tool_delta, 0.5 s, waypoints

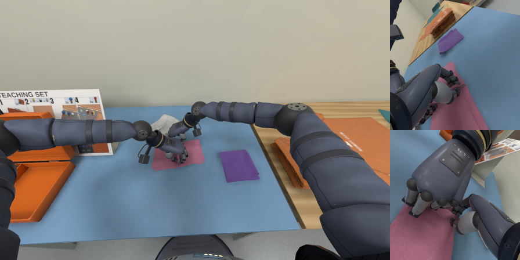R -86 519 407, -1 100 0, -100 -2 -6, 2, tips 16 41 122, 23 58 124, 6 57 123, -10 42 57, -21 41 52. L -78 518 310, 2 100 0, -99 2 -10, 2, tips 16 -41 122, 23 -58 124, 6 -59 124, -10 -42 57, -22 -42 51. Base. Head -3 46. Camera 533, 0 72 70, 100 0 0

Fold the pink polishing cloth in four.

R499500490500500500498t500506498i499496500m500498499r500501499l500501499 L500500491500500500498t501493498i499505499m500504499r500500500l500500500 B500500500
